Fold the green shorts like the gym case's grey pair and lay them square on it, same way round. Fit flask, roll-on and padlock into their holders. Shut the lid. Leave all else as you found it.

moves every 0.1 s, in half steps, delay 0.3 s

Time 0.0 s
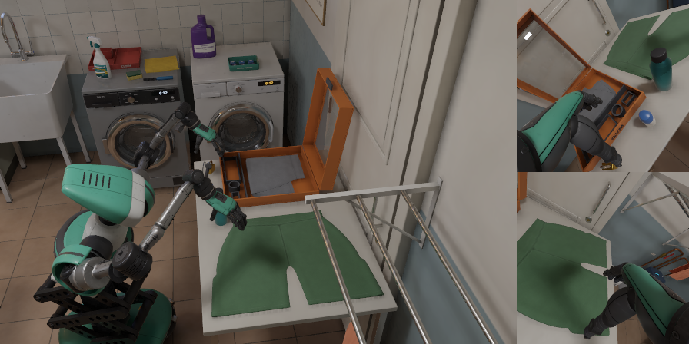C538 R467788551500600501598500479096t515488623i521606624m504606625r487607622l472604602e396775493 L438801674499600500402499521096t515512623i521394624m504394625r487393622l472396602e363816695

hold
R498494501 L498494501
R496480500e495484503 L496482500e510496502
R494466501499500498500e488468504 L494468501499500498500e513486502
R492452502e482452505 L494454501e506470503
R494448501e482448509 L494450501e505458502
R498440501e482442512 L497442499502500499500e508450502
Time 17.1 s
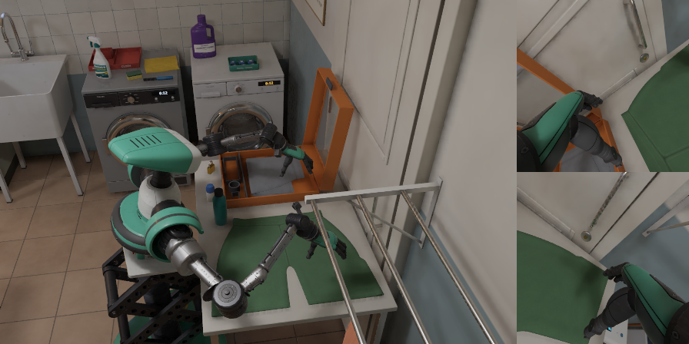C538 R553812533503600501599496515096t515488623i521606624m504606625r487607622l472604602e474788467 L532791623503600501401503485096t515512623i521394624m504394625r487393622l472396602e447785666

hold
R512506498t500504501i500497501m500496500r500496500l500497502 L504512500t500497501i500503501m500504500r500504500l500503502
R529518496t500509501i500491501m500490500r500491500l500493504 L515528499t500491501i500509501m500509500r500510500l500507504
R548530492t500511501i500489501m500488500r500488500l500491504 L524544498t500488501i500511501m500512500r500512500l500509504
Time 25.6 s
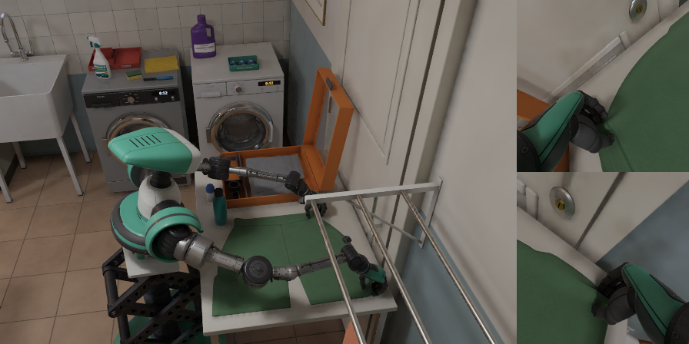C538 R598850527498600500599502515025t516523625i521562625m504563625r488563622l472564609e493800501 L555850622498600499401498485028t515478625i521435626m504435625r488437622l472436609e452805649

Rt499506500i500495500m500496500r500494500l500495500 Lt500492499i500506500m500505500r500506500l500505500
R502510499t499506500i500494500m500495500r500494500l501495500 L501508502t500493499m500505500r500506500l500505500
Rt500507500i500493500m500495500r500494500l501495500 Lt500498500i500506500m500505500r500506500l500505500
R502510499t500503499i500492499m500495500r500494500l500495500 Li500507499m500505500r500506499l501505500
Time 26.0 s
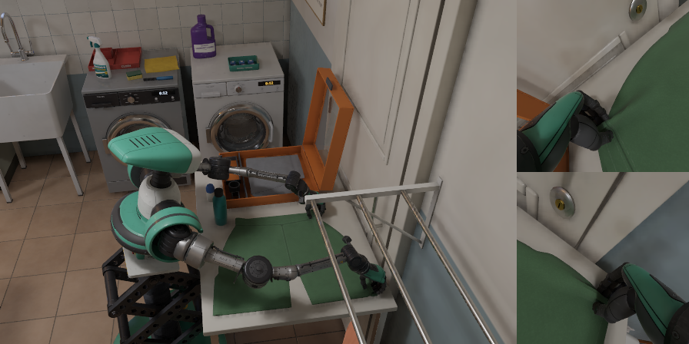C538 R598850527498600500599502515015t516527625i521557626m504557625r488557622l472558609e493800502 L555850622498600499401498485016t515472625i521442625m504442625r488444622l472442609e452805649

Ri500492498m500495500l500495500 L502510504i500507499m500505500r500505499l501505500
Ri500496499m500494500r500497499 Li500507499m500505500
Rt500514497i499493498m500498499 Lm500506499
R499508498t502532489i498485493m500495496 Lt501478494i499510496m500505498
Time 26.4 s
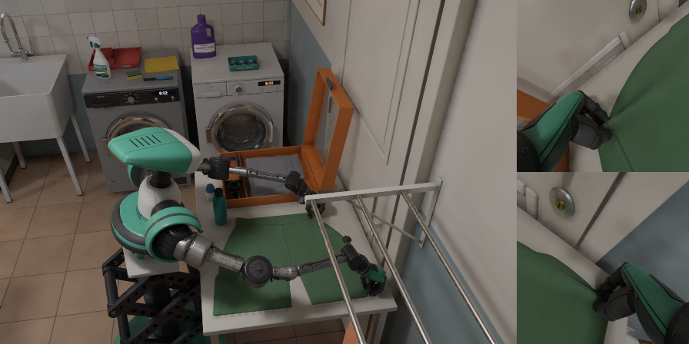C538 R598850527498600500599502515009t516528625i521552626m504552626r487549622l472552609e493800502 L555850622498600499401498485009t516471625i521447626m504447626r487451622l472448609e452805649

Rt505547478i497476488m501491494 Lt503461484i498518492m501509495
Rt505545474i497476486m501490493 Lt506450472i497524486m502512492
R504508498t505544474i497475486m501489494 Lt506451472i497525486m502513492
Rt505544474
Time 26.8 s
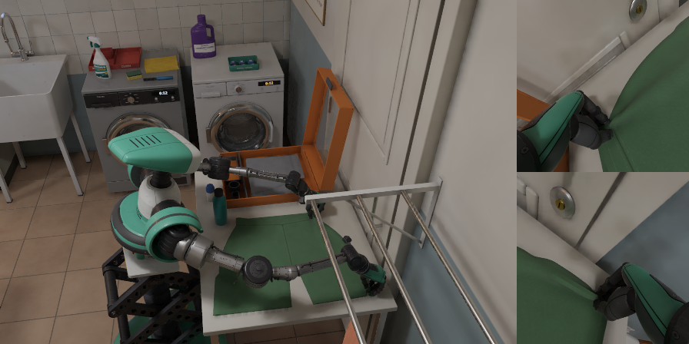C538 R598850527498600500599502515000t517533624i520548625m504549624r487547621l472549609e493800502 L555850622498600499401498485004t516470625i521452625m504451625r487453621l473451609e452805649

Rt505544474i496474485m500488493 Li497527485
R502510499t505545474i496473485m501488493 Lt506453473m503513493
hold
hold
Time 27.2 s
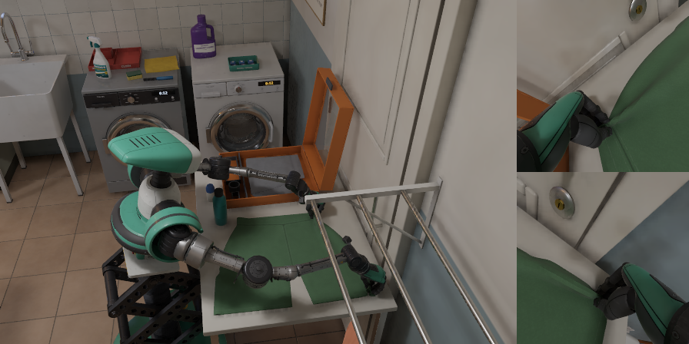C538 R598850527499600500599501515000t517535624i521549625m504549624r487547621l472549609e493800502 L555850622498600499401498485001t516467624i521450626m502451625r487453621l473451609e452805649

Rm500487494 Lm502514492
Rm500487493
Lt505453473
Rm501487493
hold
Rt504545473
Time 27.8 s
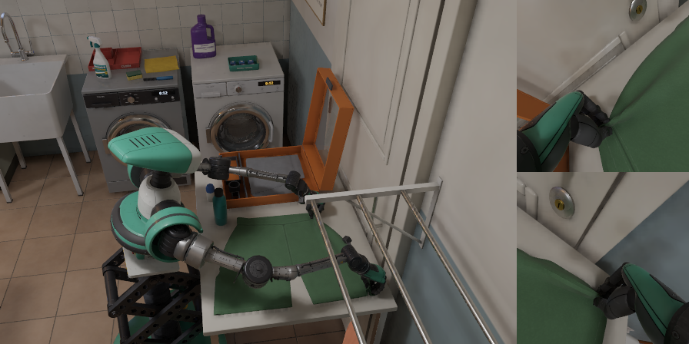C538 R598850527499600500599501515000t518535624i521550625m505548625r488547621l472549609e493800502 L555850622498600499401498485001t517467624i521450626m504451625r487453621l473451609e452805649

R499512498
Rt504546473
hold
R502510499
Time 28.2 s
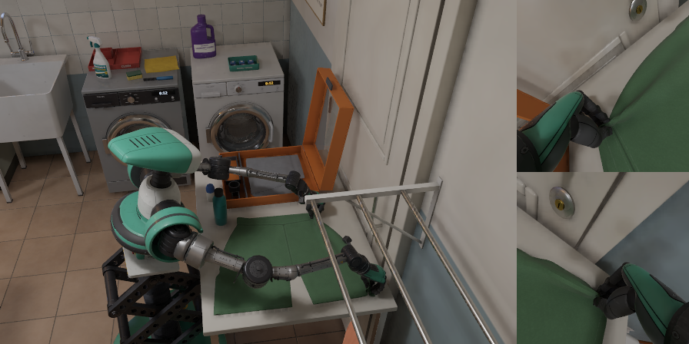C538 R598850527499600500599501515000t518535624i521550625m503547625r488547621l472549609e493800502 L555850622498600499401498485001t517467624i521450626m504451625r487453621l473451609e452805649

hold
hold
hold
hold
hold
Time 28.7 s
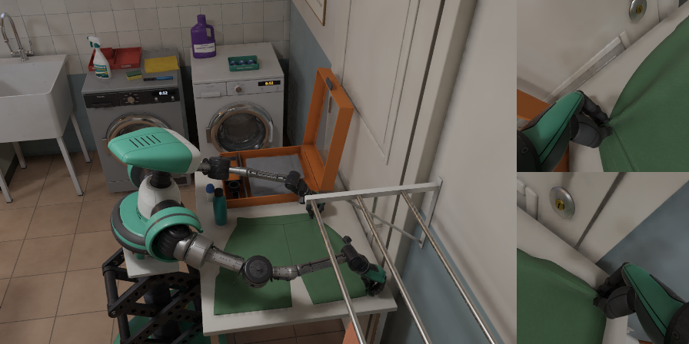C538 R598850527499600500599501515000t518536624i521550626m503547625r488547621l472549609e493800502 L555850622498600499401498485001t517467624i521450626m504451625r487453621l473451609e452805649

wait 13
Rm502488493
hold
hold
hold
hold
hold
hold
R499500498 L499502503
R496488497 L496490502502500499500
R495472498 L494478501
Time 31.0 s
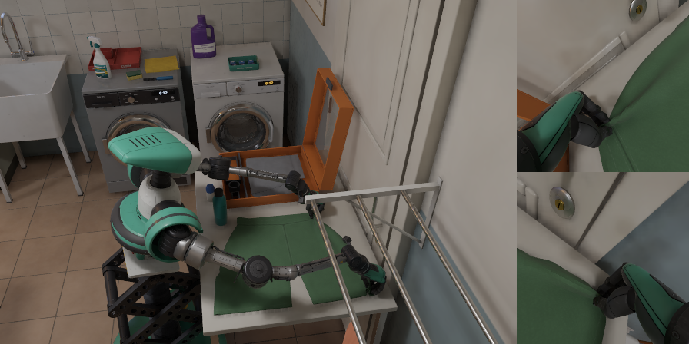C538 R598850527499600500599501515000t519536624i521550626m505547625r488547621l472549609e493800502 L555850622498600499401498485001t517467624i521450626m504451625r487453621l473451609e452805649

R490458498501502497500m501487492 L491466500503500496500
R486454499502502495500 L488462499502500495500
R482458496501500493500 L486464499501500493500
R481460494501500493500 L484468500501500493500
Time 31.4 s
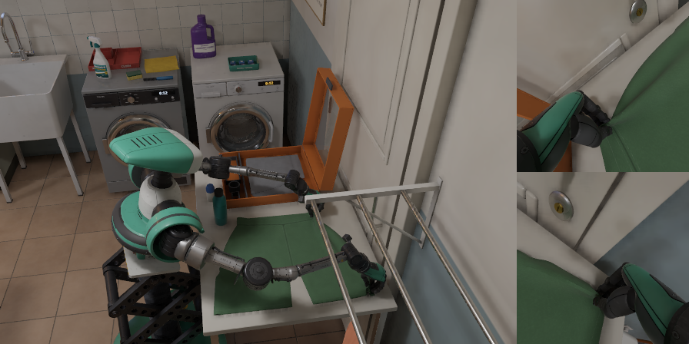C538 R597846527498600500599502515000t519536624i521550626m505547625r488547621l472549609e493800500 L554848622499600500401499485001t517466624i521450626m504450626r487453621l473451609e451805651

R478462496502500492500 L483470498502500492500
R473462496502500492500 L483472498502500492500
R470462495502500492500 L480472497501500493500
R468464495501500493500 L478474498501500493500
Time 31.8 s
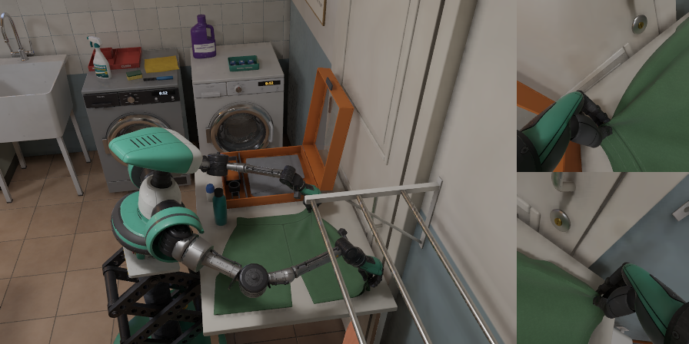C538 R594837526504600500599496514000t519536624i521550626m504547625r488547621l472549609e490799492 L551840622504600501401504485001t517466624i521449626m504450626r487453621l473451609e449805655

R466466496501500493500 L478478496501500493500
R469472496502500495500 L480484497501500493500
R476480497502500495500 L485488497
R487490498
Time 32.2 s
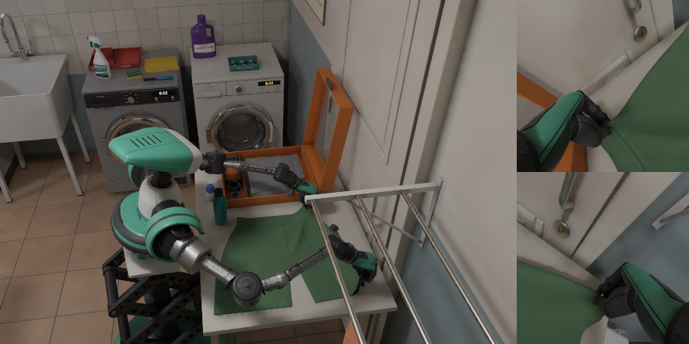C538 R588830526510599501598490514000t519536624i522551626m504546625r488547621l472549609e485798483 L548835622510599502402511485001t517466624i521449626m504450626r487453621l473451609e447805660

L497498499500500500500
hold
hold
hold
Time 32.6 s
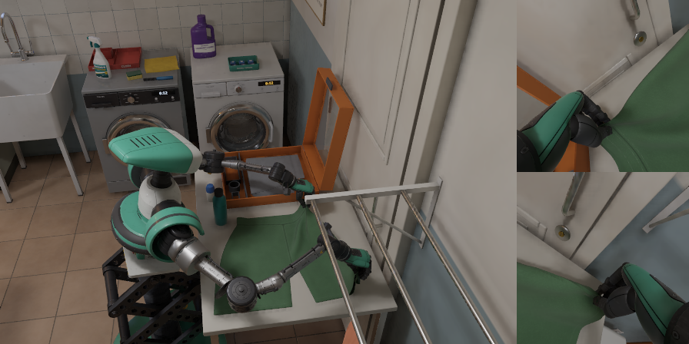C538 R584826525514599502598486514000t519536624i522551626m504546625r488547621l472549609e482797477 L545833621513599502402513485001t517466624i521449626m504450626r487453621l473451609e445806662

hold
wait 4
R491490500501498497500 L498496501504498498500
R485480501502498495500 L499492503507496496500
R478470501502496492500 L497488504509494495500
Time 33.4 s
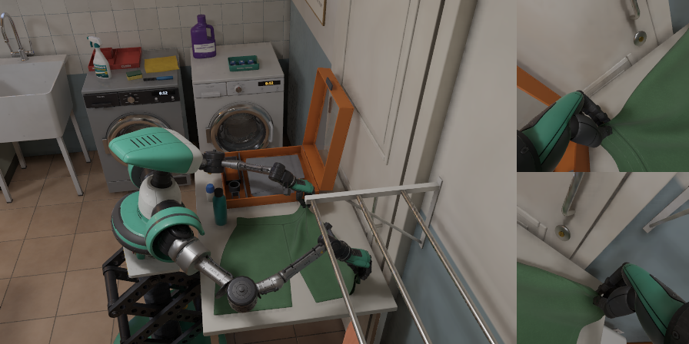C538 R584826525513599502598487514000t519536624i522551626m504546625r488547621l472549609e482797477 L545833621513599502402513485001t517466624i521449626m504450626r487453621l473451609e445806663

R473464501502496490500 L498484505511492494500e504486500
R469462501502496490500 L498484505513490495500
R470460503503496489500 L498484505513490495500
R471460502503496489500 L497486504512492493500
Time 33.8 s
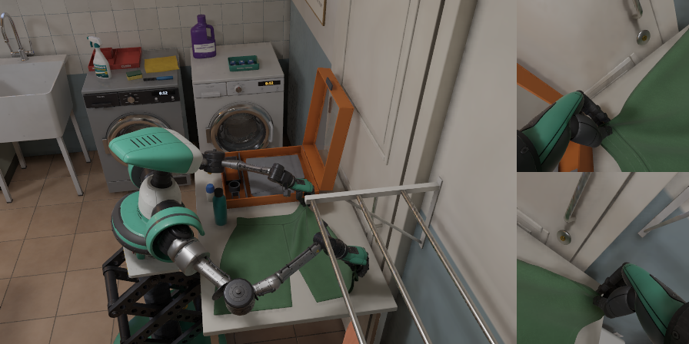C538 R581822525518598503597482516000t519536624i522551626m504546625r488547621l472549609e479796474 L545831622516598508403517483001t517466624i521449626m504450626r487453621l473451609e445806662

R471460502502496487500 L498484505514492492500i496528484
R471460502502496487500 L497484506515490494500
R471460502503496489500 L498484505513490495500
R471460502502494490500 L498484505512490493500
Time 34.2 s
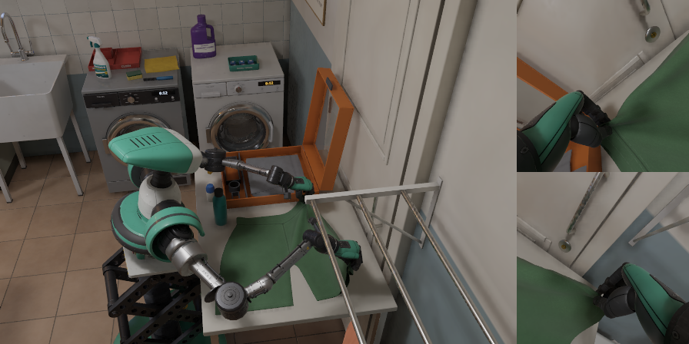C538 R575814526526597505595474518000t519537624i522551626m504546625r488547621l472549609e474793468 L545828623519597518405523478001t517466624i521449626m504450626r487453621l473451609e446803662

R471462502502494490500 L498484505512490493500
R470460503503496489500 L498484505512492493500
R471462502503496489500 L498486505513492495500
R475468500502496492500 L497488504512492496500
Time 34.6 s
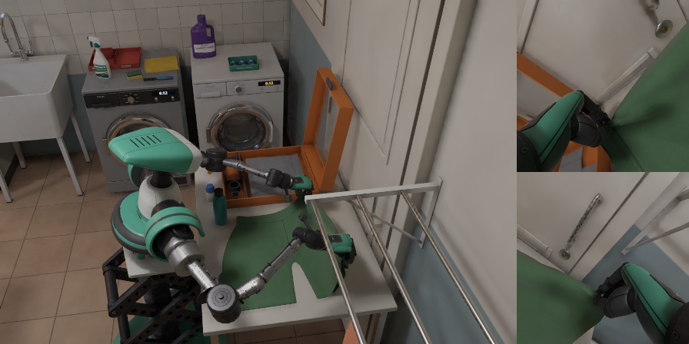C538 R569806526533594507592466521000t519536624i522551626m504546625r488547621l472549609e469789463 L545824625522593529408530474001t517465624i522449626m504450626r487453621l473451609e447802660

R482476500502498495500 L497492504509494495500
R491486500 L499496503
R497494499501500497500 L499498503502498499500
hold
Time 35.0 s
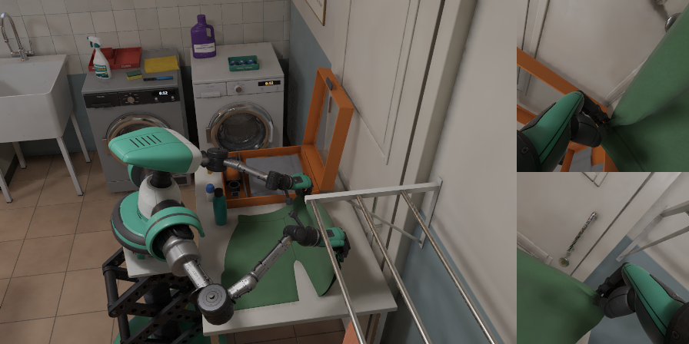C538 R564798527539591510588459523000t519536624i522551626m504546625r488547621l472549609e463784459 L545822626523590537411535472001t517465624i522449626m504450626r487453621l473451609e449800659

hold
hold
hold
R498498501 B495503497
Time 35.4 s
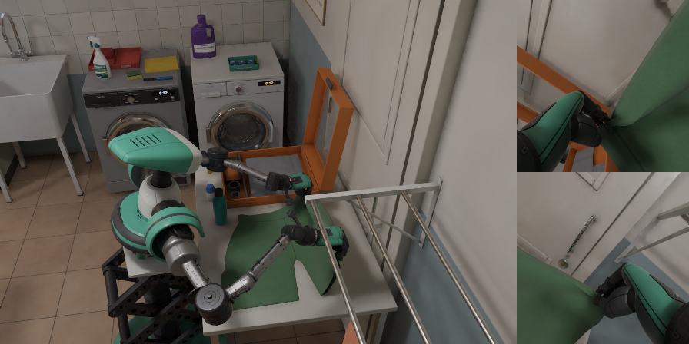C538 R563797527541591511588458522000t519536624i522551626m504546624r488547621l472549609e462783458 L545821626524589539411536471001t517465624i522449626m504450626r487453621l473451609e449800659

B485509493
B473517487
B462524482
B454529477
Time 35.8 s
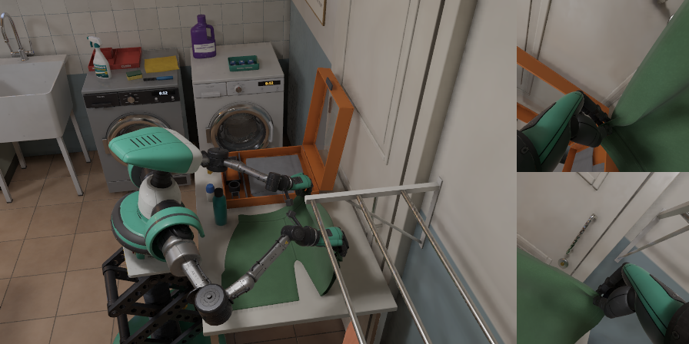C538 R563798526540591510588458522000t519536624i522551626m504546625r488547621l472549609e461783458 L544822626524589539411536471001t517465624i522449626m504450626r487453621l473451609e449800659

B449532474
B447534473
B447533473
B450531475
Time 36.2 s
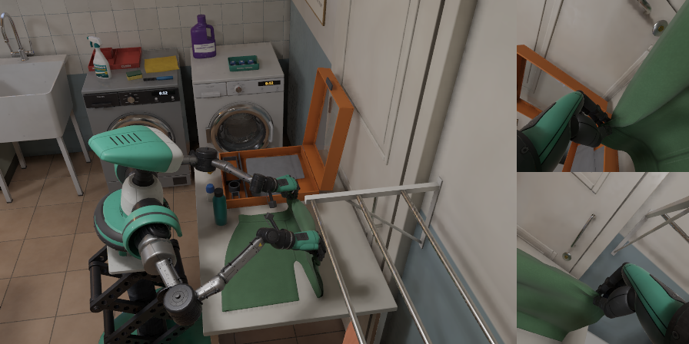C538 R540797521541591508589458517000t519536624i522551626m504546625r488547621l472549609e439783458 L528821621526589537410536476001t517465624i522449626m504450626r487453621l473451609e436800659

B456527478
B465522483
B475516488
B487508493
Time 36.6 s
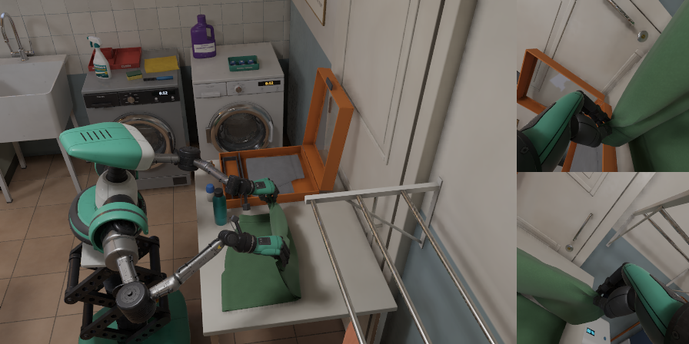C538 R511797515542591505590458510000t519536624i522551626m504546625r488547621l472549609e405783460 L506821616529589535408536483001t517465624i522449626m504450626r487453621l473451609e418800661

hold
hold
hold
hold
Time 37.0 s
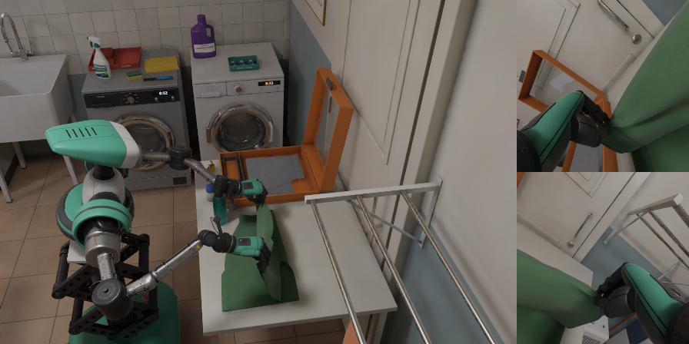C538 R498797514543590504590457508000t519537624i522551626m504546625r488547621l472549609e388783463 L497821615530589534408537486001t517465624i522449626m504450626r487453621l473451609e409800663

hold
hold
hold
hold
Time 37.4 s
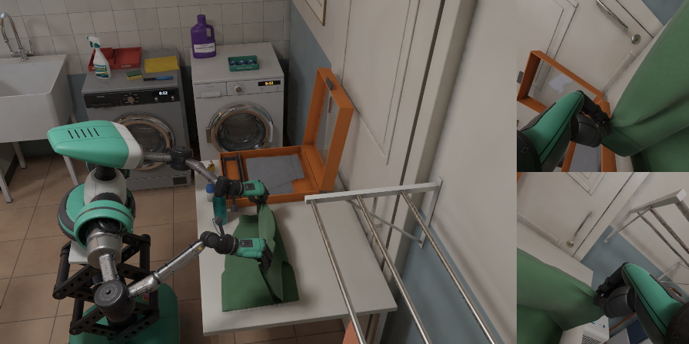C538 R500797513542591504590458507000t519537624i522551626m504546625r488547621l472549609e389783462 L498821614530589534408536486001t517465624i522449626m504450626r487453621l473451609e409800662

hold
hold
hold
hold
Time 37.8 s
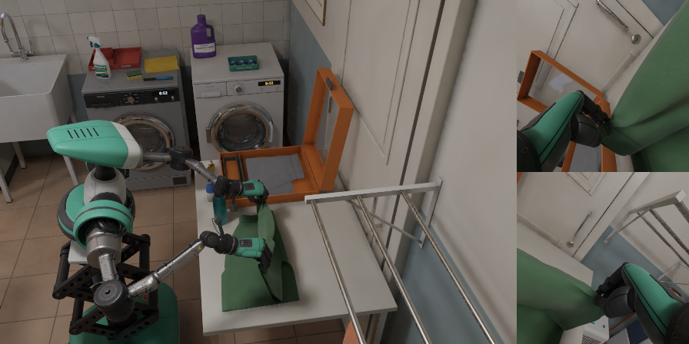C538 R500797513542591504590458507000t519537624i522551626m504546625r488547621l472549609e388783462 L498821614530589534408536486001t517465624i522449626m504450626r487453621l473451609e409800662

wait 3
R508490502501500497500 L505492502
R519480506500498496500 L512484505499502498500
R532472508501496493500 L520478508
R540470511500496491500 L526478511499502498500
